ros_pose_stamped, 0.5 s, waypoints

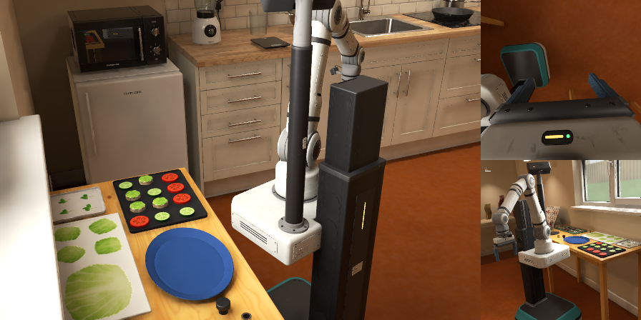R 212 -412 163, 0 0 -100, 0 -100 0, 110. Base. Camera -936 1036 870, 70 -56 -45, -63 -78 -1
pose: {position: {x: 0.2116, y: -0.4120, z: 0.1627}, orientation: {x: -1.000, y: 0.000, z: 0.000, w: 0.001}}
gripper: {position: 0.1100}
base: {forward: 0.0000, left: 0.0000, turn_left: 0.000}

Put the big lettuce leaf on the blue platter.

pose: {position: {x: 0.2127, y: -0.4119, z: 0.1627}, orientation: {x: -1.000, y: 0.000, z: 0.000, w: 0.000}}
base: {forward: 0.0004, left: 0.0013, turn_left: 0.256}
